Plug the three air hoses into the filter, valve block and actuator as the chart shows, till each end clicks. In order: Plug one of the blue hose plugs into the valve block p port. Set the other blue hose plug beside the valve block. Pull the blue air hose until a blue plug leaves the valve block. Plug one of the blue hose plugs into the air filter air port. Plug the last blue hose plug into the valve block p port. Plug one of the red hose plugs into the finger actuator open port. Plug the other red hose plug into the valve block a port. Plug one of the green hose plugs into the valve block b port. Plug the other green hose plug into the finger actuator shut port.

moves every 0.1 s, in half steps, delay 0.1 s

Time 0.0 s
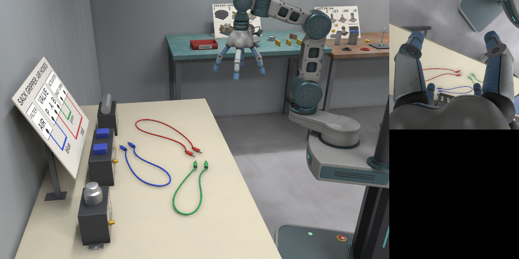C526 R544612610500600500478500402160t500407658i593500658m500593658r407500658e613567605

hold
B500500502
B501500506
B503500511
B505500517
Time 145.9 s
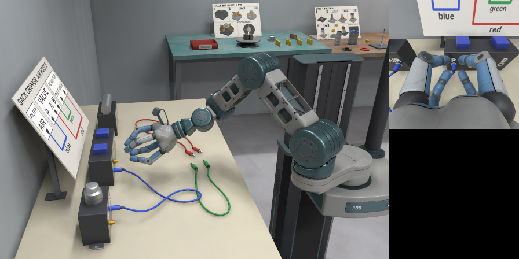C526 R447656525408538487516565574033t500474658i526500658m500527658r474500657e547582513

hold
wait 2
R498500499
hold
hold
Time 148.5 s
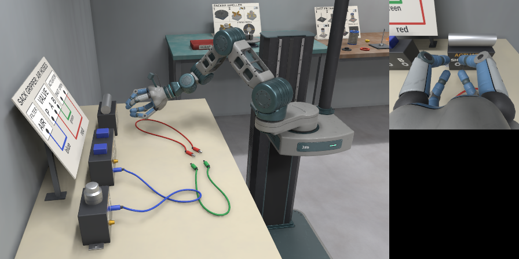C526 R432656622408538487516566574033t500474658i526500658m500527658r473500657e532582611

B442500500
B446500500
B452500500
B458500500
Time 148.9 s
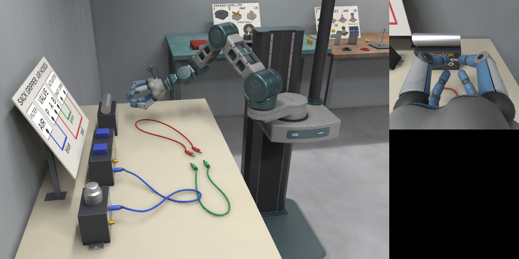C526 R428656646408538487516566574033t500474658i526500658m500527658r473500657e529582634

B464500500
B471500500
B479500500
B487500500
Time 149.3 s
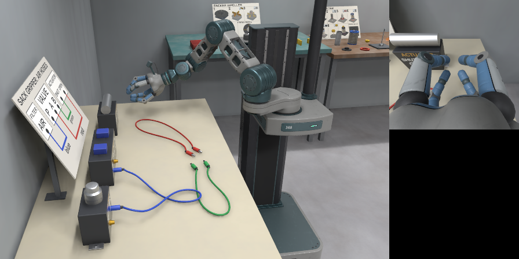C526 R427656660408538487516566574033t500474658i526500658m500527658r473500657e527582648

hold
hold
hold
hold
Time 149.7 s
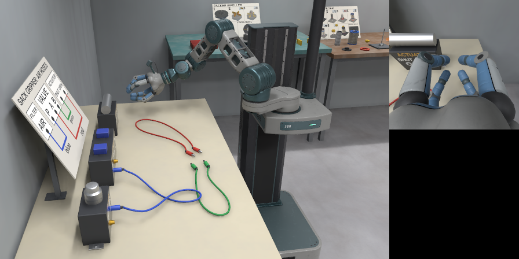C526 R426656660408538487516565574033t500474658i526500658m500527658r473500657e526582649

hold
hold
R528492494501496498500
R558486487501488498500
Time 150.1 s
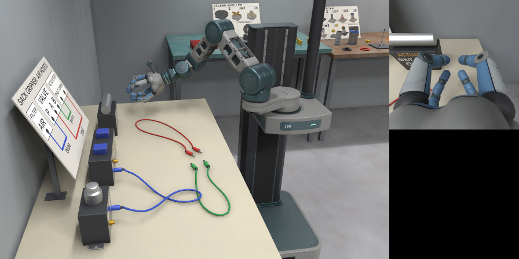C526 R428656660409538486516565574033t500474658i526500658m500527658r473500657e528581649

R579484464501474494500
R584488444502458489500
R580492428504446486500
R574496423507440485500
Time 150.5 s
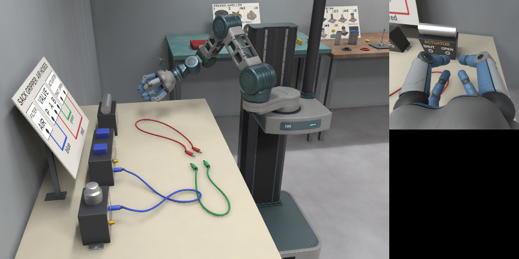C526 R444653651416543468503564577033t500474658i527500658m500526658r473500657e534577649

R564498420510434485500
R558500418511430486500
R555502416513428487500
R553504415515426488500
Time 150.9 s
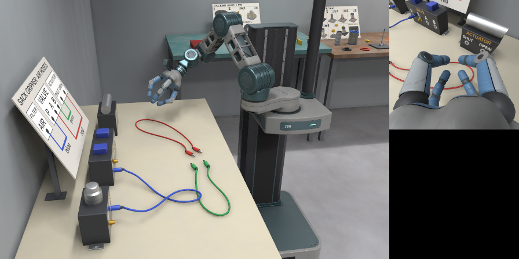C526 R459653630448555435468558575033t500474658i527500658m500526658r473500657e533575649

R548506415516426489500
R546508415517426492500
R545508413519426496500
R544510410519428496500
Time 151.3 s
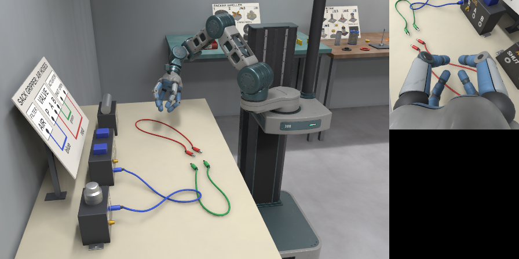C526 R470655612490566426435552556033t500474658i527500658m500526658r473500657e525576644

R545512405519428500500
R543514404518430502500
R544514403517434503500
R543518400516436505500
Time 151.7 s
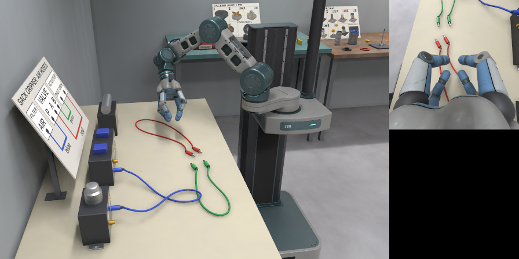C526 R481658592524576439414546523033t500474658i527500658m500526658r473500657e518578629

R545524398514442508500
R542530402512448507500
R535532425508464505500
R520532453504482505500
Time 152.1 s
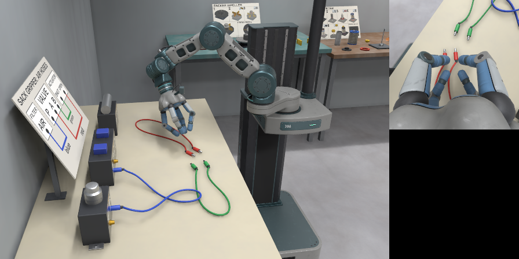C526 R490664573540582458409541493033t500474658i527500658m500526658r473500657e518580611

R510520480501494503500
hold
hold
hold
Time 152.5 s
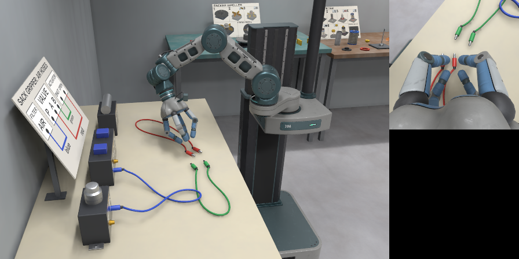C526 R491667571540582460409540491033t500474658i527500658m500526658r473500657e519580608

R503508495496500495500
R506516490492500490500
R506520490486500484500
R508520491481500481500
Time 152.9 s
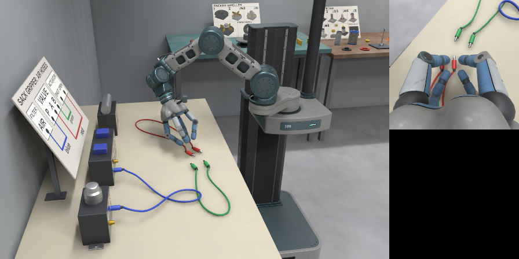C526 R492669569546577455412546488033t500474658i527500658m500526658r473500657e514584610

R506522494479502480500
R505526496479502480500e442550540
R505528496485500486500e456538529
R503528499e477520514
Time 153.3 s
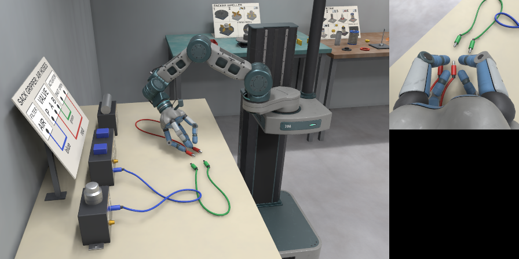C526 R493674567554565447418554483033t500474658i527500658m500526658r473500657e505592616

R502520497e493506503
R501514498t500505500i494500500m500495500r504500500e497502501
R499512502
R499510502t500505500i494500500m500494500r504500500
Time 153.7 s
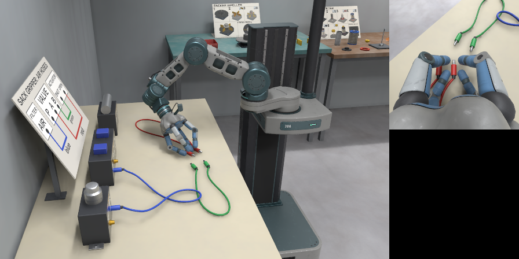C526 R494678567555563446419555482027t500477658i523500658m500523658r476500657e501595618

Rt500505500i494500500m500495500r504500501
Rt500505500i494500500m500501500r498500501
Rt500505500i494500500m500501500
Rt500505500i494500500
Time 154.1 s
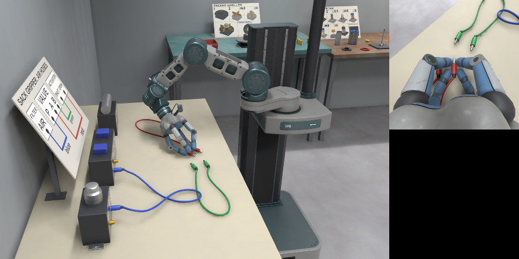C526 R494678567555563446418555482019t500483658i517500658m500521658r479500657e501595618

Rt500505500i494500500
Rt500505500i494500500
Rt500506500i494500500
Rt500506499i494500499
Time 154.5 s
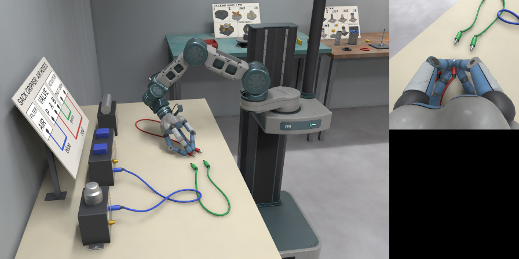C526 R494679567555563446418555482014t500488658i511500659m500521657r478500657e501595618

Rt500502499i496500498m500498500r500500501
Rt500506496i489500494m500491496r508500497
Rt500513492i480500487m500481491r517500492
Rt500519487i471500479m500472483r527500484
